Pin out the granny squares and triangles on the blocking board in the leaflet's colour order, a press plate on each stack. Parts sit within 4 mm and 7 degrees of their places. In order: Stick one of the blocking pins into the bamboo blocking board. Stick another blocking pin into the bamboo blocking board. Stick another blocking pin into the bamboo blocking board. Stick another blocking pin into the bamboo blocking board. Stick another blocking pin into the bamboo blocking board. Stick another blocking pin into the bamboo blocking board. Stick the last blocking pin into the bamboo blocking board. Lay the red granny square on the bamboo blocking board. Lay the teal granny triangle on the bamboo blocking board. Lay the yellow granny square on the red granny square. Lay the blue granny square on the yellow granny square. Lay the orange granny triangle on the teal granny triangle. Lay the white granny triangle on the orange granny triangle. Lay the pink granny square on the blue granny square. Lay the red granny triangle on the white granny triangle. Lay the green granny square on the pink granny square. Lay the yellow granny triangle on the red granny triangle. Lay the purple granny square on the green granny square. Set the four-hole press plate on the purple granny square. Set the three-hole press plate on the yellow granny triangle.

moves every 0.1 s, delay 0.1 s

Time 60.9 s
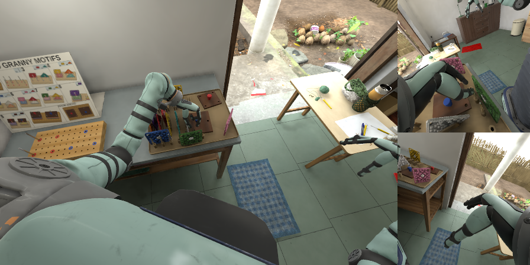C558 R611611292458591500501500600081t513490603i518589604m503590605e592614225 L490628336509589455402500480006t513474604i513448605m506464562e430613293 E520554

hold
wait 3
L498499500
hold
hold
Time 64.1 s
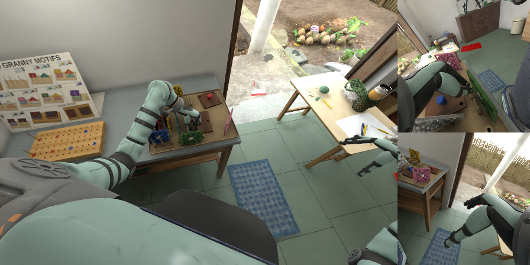C558 R611611292457590500501500600081t513490603i518589604m503590605e592614225 L491633334509589456402500480000t513470605i514456606m506463560e431615290 E520554

L498461499500499500500e489489515
L488455499500494500500e481488512
L477453499500488499500m500500499e470486507
L462460499499484499500e461487498
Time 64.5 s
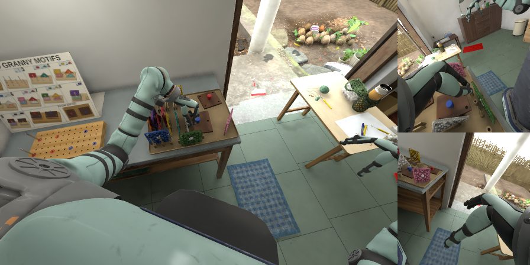C558 R611611292457590500501500600081t513490603i518589604m503590605e592614225 L487616335512590457404500473000t512470606i514457605m506463558e421609295 E520554

L448469500499482499500e456488488
L442477500499483500500e457489480
L440483499499484500500e460489476
L438486500499484500500e463490473
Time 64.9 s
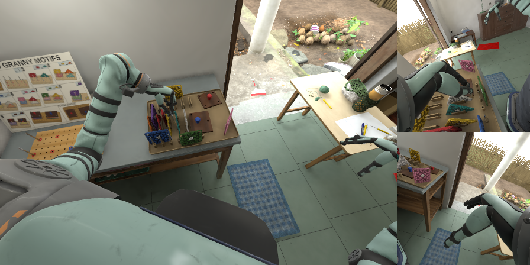C558 R611611292457590500501500600081t513490603i518589604m503590605e592614225 L469604335522589461412500452000t512470606i514457605m506463557e407605290 E520554

L438488500499484500500e468490472
L438490500500484500500e472490472
L437492500500484501500t502490497i501503499e476490473
L437494499499485501500e480491475
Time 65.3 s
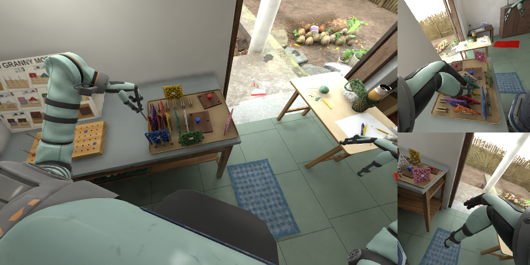C558 R611611292457590500501500600081t513490603i518589604m503590605e592614225 L438599336533589468429501429000t512470606i514457605m506463557e390600275 E520554

L437495499499485500500e484491477
L437497500500485501500e487492480
L437498499500485501500e489492484
L437499499500484501500e491493488
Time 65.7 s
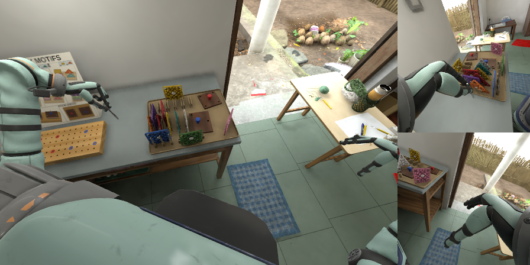C558 R611611292457591500501500600081t513490603i518589604m503590605e592614225 L411597337539589476447501415000t513470605i515456606m506463557e385597266 E520554

L437501499500484501500e492493492
L437502499500484501500e493493496
L437503499500484501500e495493500
L437505498500484501500e496492504
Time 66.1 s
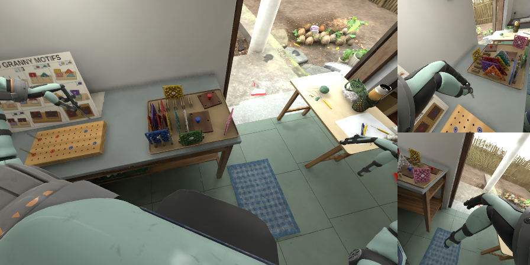C558 R611611292457591500501500600081t513490603i518589604m503590605e593614225 L387598337544589485466501406000t513470605i515456606m506463557e382594264 E520554

L438507498500484502500e496491507
L439509498500483502500e496491511
L440512498500483501500e496489514
L442516498500482501500e496487515
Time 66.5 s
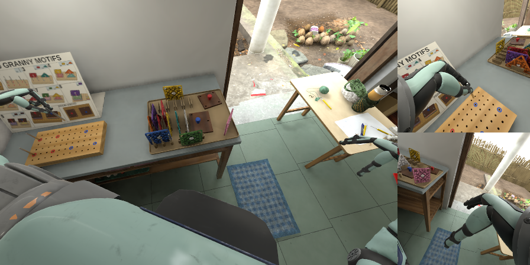C558 R611611293458591500501500600081t513490603i518589604m503590605e592614225 L356602338547588497493501400000t513470605i515456606m506463557e380588269 E520554

L447520498499482502500
L458524497499484502500
L471526497500486502500
L484523497500490503500
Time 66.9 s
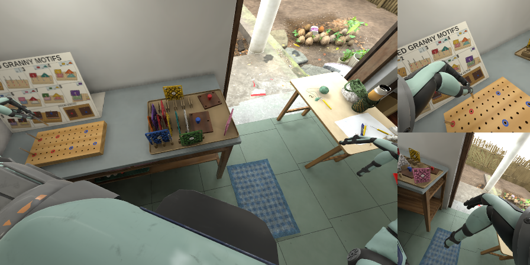C558 R611611293458591500501500600081t513490603i518589604m503590605e592614225 L336612338547588508518500402000t513470605i515456606m506463557e378583274 E520554

L493518498500494502500
L498511498
hold
hold
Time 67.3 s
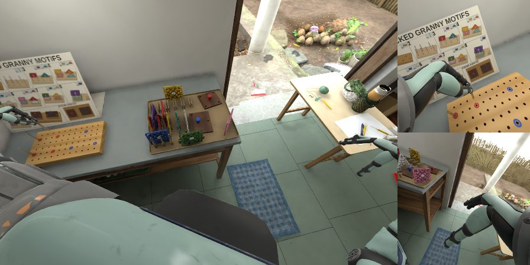C558 R611611293458591500501500600081t513490603i518589604m503590605e592614225 L332619338545589512525500403000t513470605i515456606m506463557e379585274 E520554

L501499499500499501500
hold
hold
hold
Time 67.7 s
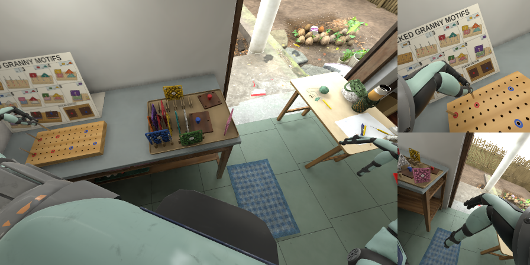C558 R611611293458591500501500600081t513490603i518589604m503590605e592614225 L333619338544589512526500403000t513470605i514456606m506463557e379585273 E520554

hold
L501497498
hold
L501497498
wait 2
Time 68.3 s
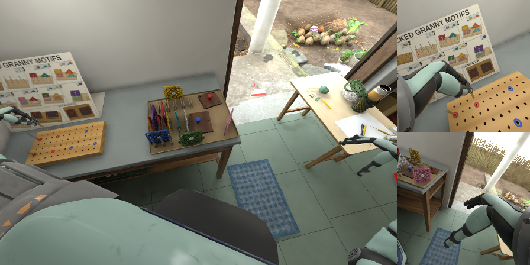C558 R611611293458591500501500600081t513490603i518589604m503590605e592614225 L333619338544589512526500403000t513470605i514456606m506463557e379586273 E520554

L502510495
L502521493
L501519495
L500512498
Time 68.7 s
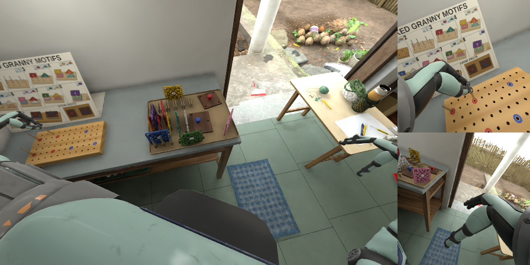C558 R611611293458591500501500600081t513490603i518589604m503590605e592614225 L333626337544589512526500403000t513469605i514456606m506463557e380588272 E520554

L500507499
L501505500
L501503500
L500501500
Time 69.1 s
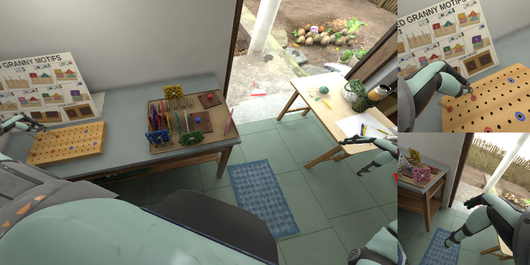C558 R611611293458591500501500600081t513490603i518589604m503590605e592614225 L333630337544589512526500403000t513469605i514456606m506463557e381588273 E520554

hold
hold
hold
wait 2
L500492499
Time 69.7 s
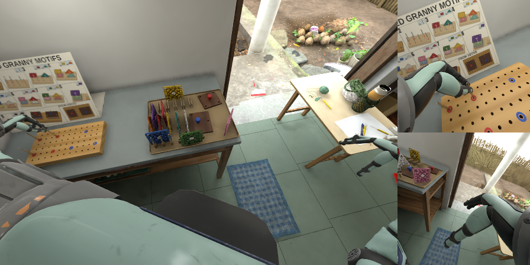C558 R611611293458591500501500600081t513490603i518589604m503590605e592614225 L333630337544589512526500403000t513469605i514455606m506463557e380587273 E520554

L500485499
L501479498
L501477498
L501480499
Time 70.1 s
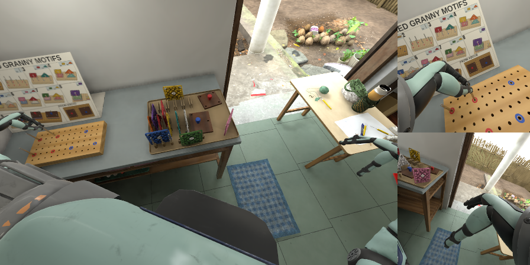C558 R611611293458591500501500600081t513490603i518589604m503590605e592614225 L333624337544589512526500403000t513469605i514455606m506463557e380587272 E520554

L501485499
L501491499
L500495499
hold
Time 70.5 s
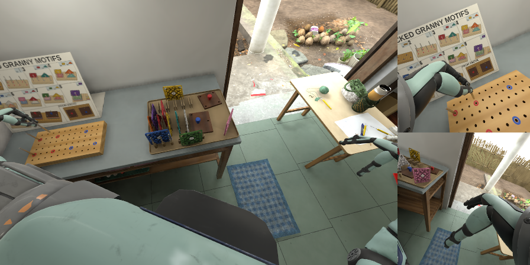C558 R611611293458591500501500600081t513490603i518589604m503590605e592614225 L333619337544589512526500403000t513469605i514455606m506463557e379586272 E520554

hold
hold
L501512500
L501524500
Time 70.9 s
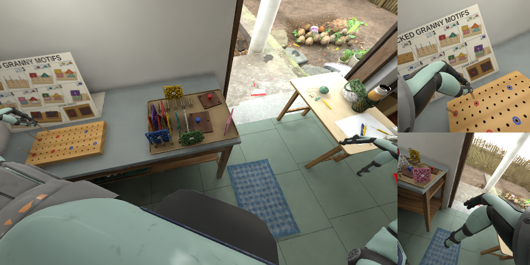C558 R611611293458591500501500600081t513490603i518589604m503590605e592614226 L333620337544589512526500403000t513469605i514455606m506463557e379586272 E520554

L500521500
L500513500
L501507499
L501504498
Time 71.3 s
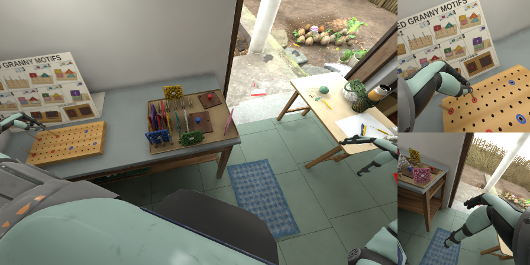C558 R611611293458591500501500600081t513490603i518589604m503590605e592614225 L333628338544589512526500403000t513469605i514455606m506463557e380587274 E520554

L500503498
L500501499
L501499499
hold
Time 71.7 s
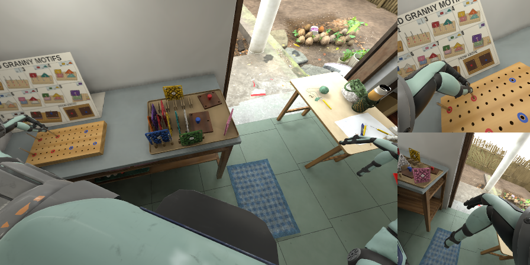C558 R611611293458591500501500600081t513490603i518589604m503590605e592614225 L333631338544589512526500403000t513469605i514455606m506463557e380587274 E520554

hold
L500498499
hold
hold
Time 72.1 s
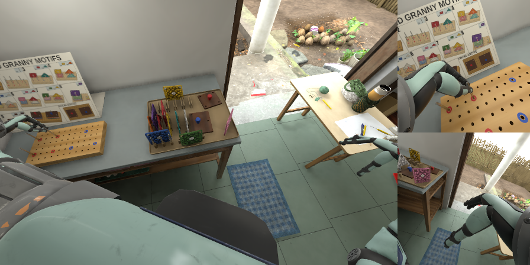C558 R611611293458591500501500600081t513490603i518589604m503590605e592614225 L333631338544589512526500403000t513469605i514455606m506463557e380587274 E520554

L500502497
L500506496
L501506497
L501504497
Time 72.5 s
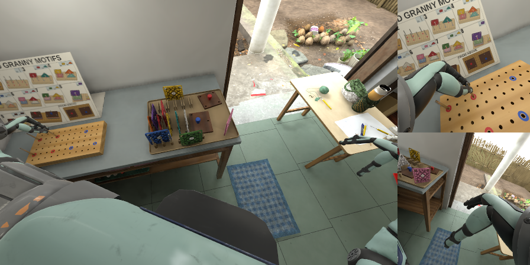C558 R611611293458591500501500600081t513490603i518589604m503590605e592614225 L333633337544589512526500403000t513469605i514455606m506463557e380587274 E520554

L500503497
L500502498
hold
L501500498499501500500
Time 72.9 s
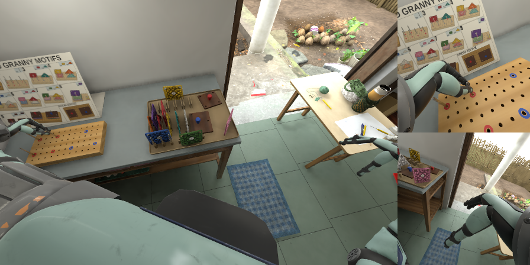C558 R611611293458591500501500600081t513490603i518589604m503590605e592614226 L332635337544589512526500403000t514469605i514455606m506463557e380586275 E520554

hold
hold
Lt501494498
Lt500498500i500501500
Lt500501500i500499500
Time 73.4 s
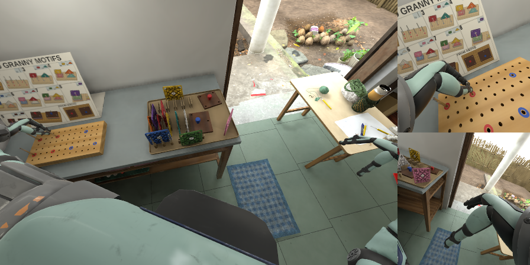C558 R611611293458591500501500600081t513490603i518589604m503590605e592614226 L332635337544589511525500403000t514469605i514455606m506463557e380586275 E520554

Lt500501500i500499500
Lt500502499i500498500
Lt500503499i500497500
Lt500506500i499492500m500500501
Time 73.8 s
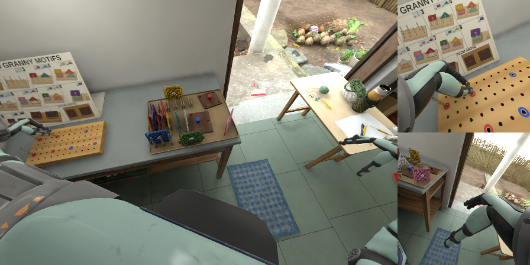C558 R611611293458591500501500600081t513490603i518589604m503590605e592614225 L333635336544589511525499403000t514471605i514454606m506463557e380586275 E520554

Lt499506500i498489498m500500503
Lt499502500i498489497m500500504
Li499495498m500500504
Li499500500m500500502
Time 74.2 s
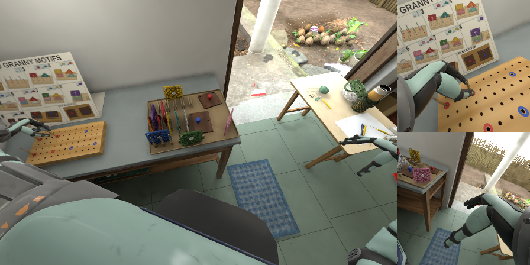C558 R611611293458591500501500600081t513490603i518589604m503590605e592614226 L333635336544589511525499403009t513475605i513444604m506464561e380586275 E520554

Li500503501m500500501
hold
hold
L500497499
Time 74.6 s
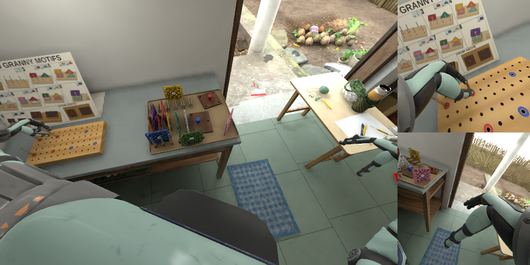C558 R611611293458591500501500600081t513490603i518589604m503590605e592614225 L333635336544589511525499403007t513475605i513447605m506464562e380586275 E520554

L500494499
L499490499
L498486498
L497482498
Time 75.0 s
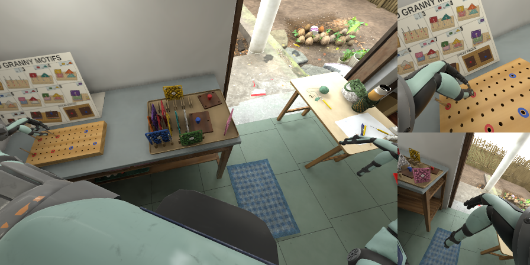C558 R611611293458591500501500600081t513490603i518589604m503590605e592614225 L332632336544589511525499403007t513475605i513447605m506464562e380585274 E520554

L500479498500502501500
L505477499499504502500
L519478500497509502500
L534480501496515503500e509518497
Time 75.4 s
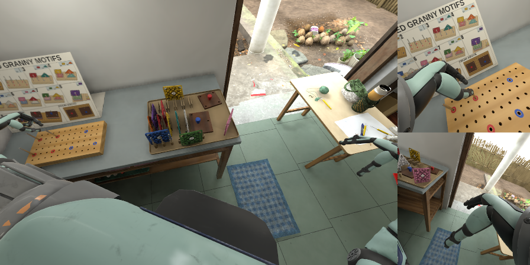C558 R611611293458591500501500600081t513490603i518589604m503590605e592614226 L335623336542591506518498402007t513475605i513447605m506464562e380587272 E520554

L547483501495517504500
L556486502495518503500
L560489501496518502500
L561492501497518501500
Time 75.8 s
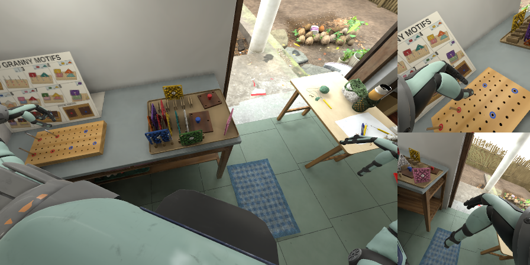C558 R611611292458591500501500600081t513490603i518589604m503590605e592614225 L358617337535593489492491401006t513474605i513447605m506464562e385597268 E520554

L562494501497518500500e507510493
L562495501497518499500e506508496
L561496501497517499500e505506498
L562497500497517499500e505505500
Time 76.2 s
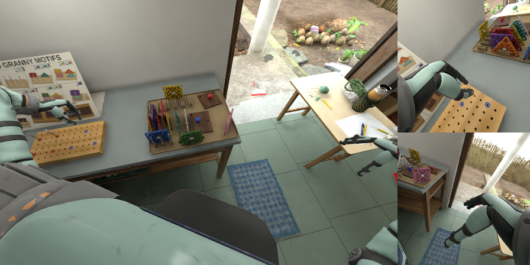C558 R611611292458591500501500600081t513490603i518589604m503590605e592614225 L385616337528593476467486407006t513474605i513447605m506464562e388601265 E520554

L562497500498517498500e505504504
L562498501498516497500e506504508
L562499501498516497500e508505512
L562500500499517497500e511506516
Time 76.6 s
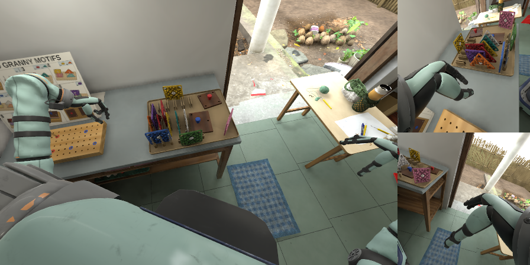C558 R611611292458591500501500600081t513490603i518589604m503590605e592614225 L412615337522592467445483418006t513474605i513447605m506464562e391602268 E520554

L562501500499517497500e514507518
L562501500499516497500e517507521
L562502500500516496500e522509523
L561503500500516495500e526510524
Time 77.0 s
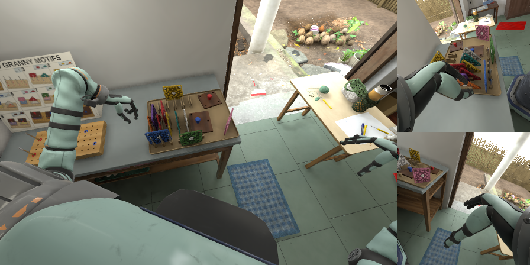C558 R611611292458591500501500600081t513490603i518589604m503590605e592614225 L439617337515591461425485435006t513474605i513447605m506464562e398606277 E520554

L561504500500517495500e530510524
L561505499500517495500e534510524
L559508498500517494500e538511521
L556510498501517493500e541511517
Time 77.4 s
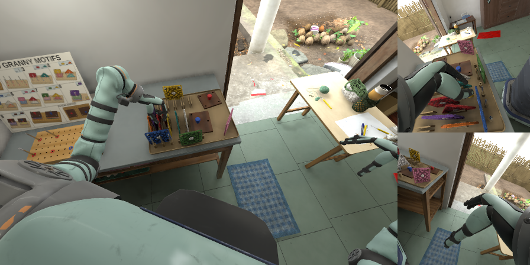C558 R611611292458591500501500600081t513490603i518589604m503590605e592614225 L465620336511590457410490457006t513474605i513447605m506464562e412610287 E520554

L547512497501517493500e539509512
L536513497501515494500e533508507
L521514496501510495500
L508513496501505497500
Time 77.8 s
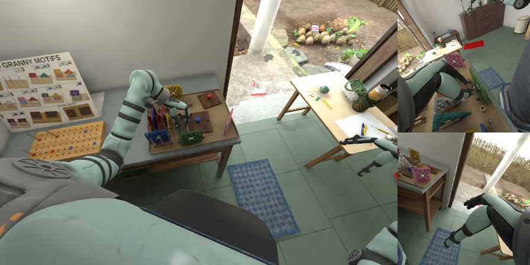C558 R611611292457591500501500600081t513490603i518589604m503590605e592614225 L480625335509589455403498477006t513474605i513447605m506464562e424613290 E520554

L502507497501502498500
L500502498500501499500
hold
hold
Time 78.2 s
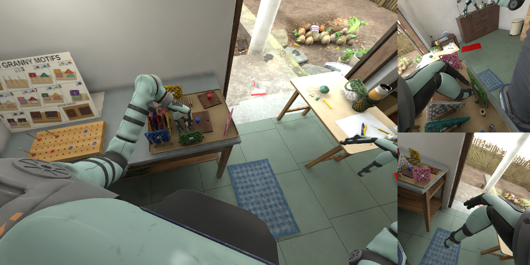C558 R611611292457591500501500600081t513490603i518589604m503590605e592614225 L482629334509589455402500480006t513474605i513447605m506464562e427614289 E520554

hold
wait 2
L498499500
hold
hold
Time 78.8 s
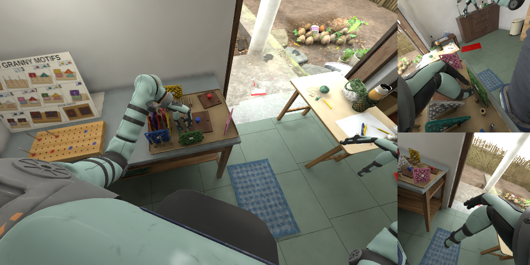C558 R611611292457591500501500600081t513490603i518589604m503590605e592614225 L481629335509589455402500480006t513474605i513447605m506464562e427614289 E520554

hold
L499505498
L500510496
L500511495
L500511496
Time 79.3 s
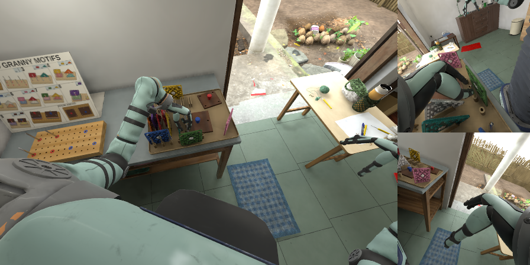C558 R611611292457591500501500600081t513490603i518589604m503590605e592614225 L481632334509589455402500480006t513474605i513447605m506464562e428616287 E520554

L500508497
L500505498
Le506502497
hold
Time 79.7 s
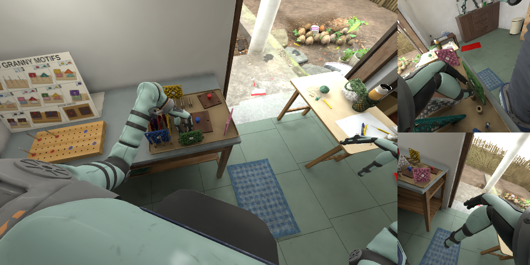C558 R611611292457591500501500600081t513490603i518589604m503590605e592614225 L482636333509589455402500480006t513474605i513447605m506464562e429617285 E520554

hold
L499499499
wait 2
Lt500497500i500503500
Lt500495500i501505500
Li501505500
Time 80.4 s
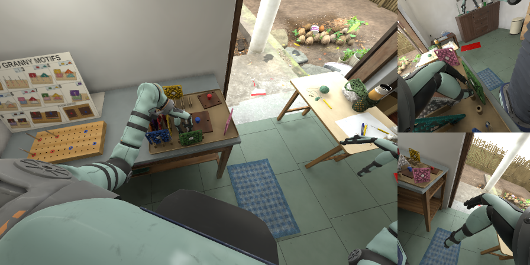C558 R611611292457590500501500600081t513490603i518589604m503590605e592614225 L482636333509589455402500480005t513473605i513448605m506464562e430617285 E520554

L500499499t500495500i501505500
Lt500495500i501505500
Lt500495500i501505500
Lt500497499i500504499
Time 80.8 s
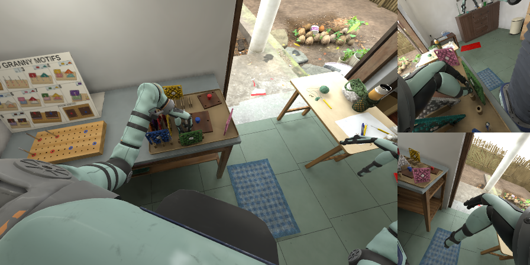C558 R611611292457591500501500600081t513490603i518589604m503590605e592614225 L482636333509589455402500480000t513469605i514453606m506464562e430617285 E520554

Lt500496498i500505497m500500498
L500497500t500494498i500506497m500500497
L500491499t500491498i501508498
L499482499m500500497
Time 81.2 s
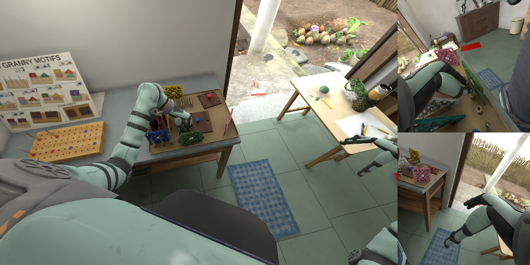C558 R611611292457590500501500600081t513490603i518589604m503590605e592614225 L482635333509589455402500480000t513469605i514454605m506463560e429617285 E520554

L499471499
L499462499
L498453499500497500500e483484518
L493449498500493500500e480483516
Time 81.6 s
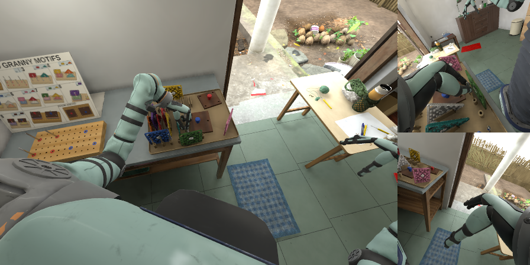C558 R611611292457590500501500600081t513490603i518589604m503590605e592614225 L482624333509589456402500480000t512468605i513454606m506463557e424613290 E520554

L476456496500486499500e470486502
L458468495499480499500e462491485
L448477493499478499500e460494474
L443484492500479499500e462495468
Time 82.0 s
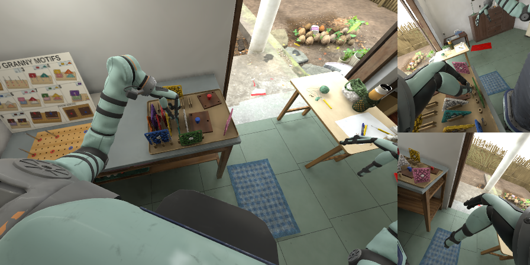C558 R611611292457590500501500600081t513490603i518589604m503590605e592614225 L469604332520589460410500456000t512468605i513454606m506463557e406607287 E520554

L441489493500480500500e466495464
L441492493499480500500e471494463
L440494493499481500500e476494463
L440495493499481501500e481494464
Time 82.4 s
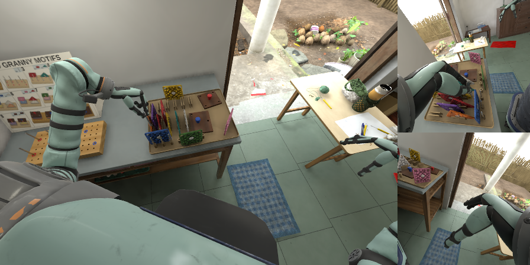C558 R611611292457590500501500600081t513490603i518589604m503590605e592614225 L444600329532589468428501431000t512468605i513454606m506464557e393604271 E520554

L439496492499481501500t502492498m500500499e485494466
L439498492500482501500e488495469
L439499492500482501500e491496472
L439500492500481501500e494496476
